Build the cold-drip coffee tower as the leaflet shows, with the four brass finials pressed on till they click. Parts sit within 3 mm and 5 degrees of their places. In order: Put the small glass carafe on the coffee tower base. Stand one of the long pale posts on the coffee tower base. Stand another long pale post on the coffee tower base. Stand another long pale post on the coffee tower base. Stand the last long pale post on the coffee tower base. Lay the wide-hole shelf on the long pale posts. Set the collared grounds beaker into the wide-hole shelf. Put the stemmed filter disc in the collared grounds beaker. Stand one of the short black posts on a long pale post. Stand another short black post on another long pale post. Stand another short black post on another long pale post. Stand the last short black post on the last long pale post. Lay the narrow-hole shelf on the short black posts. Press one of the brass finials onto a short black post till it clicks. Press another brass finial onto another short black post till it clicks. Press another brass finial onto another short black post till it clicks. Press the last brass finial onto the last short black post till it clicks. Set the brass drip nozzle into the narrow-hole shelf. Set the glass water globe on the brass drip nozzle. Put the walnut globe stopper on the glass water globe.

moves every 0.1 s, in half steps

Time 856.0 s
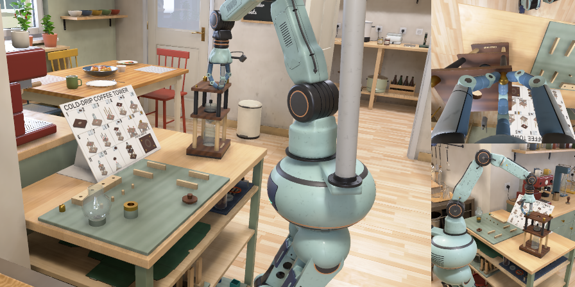C520 R508590676500600500428500431010t500486645i512508645m490506645e549494606

R500496500
R500494500
R500492500
hold
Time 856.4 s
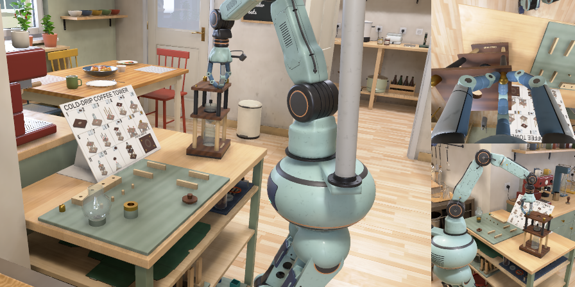C520 R508589676500600500428500431011t500486645i513508645m490506645e549494606

hold
R500498500
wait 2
R500504500
R500510500
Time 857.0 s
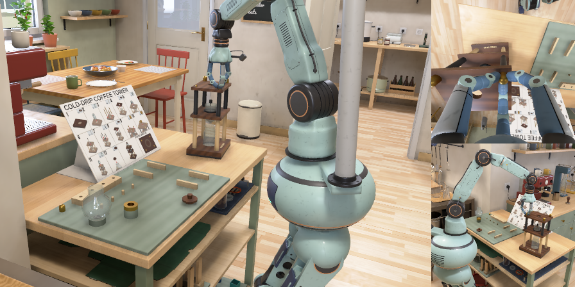C520 R508590676500600500428500431011t500486645i513508645m490506645e549494606

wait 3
R500504500t500518490i476486484m524486483
Rt500506497i491495496m509495495
Rt500499500i501500500m499500500
R500504500t500497500i502501500m498501500
Rt500496500i504502500m496502500
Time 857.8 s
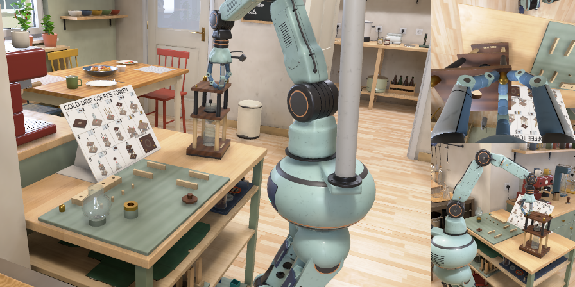C520 R508590676500600500428500431015t500484645i514509646m488507646e549494606

Rt500491500i508504500m490506500
Rt500492501m490506501
Rt500495501i504502501m493504501
R500496500
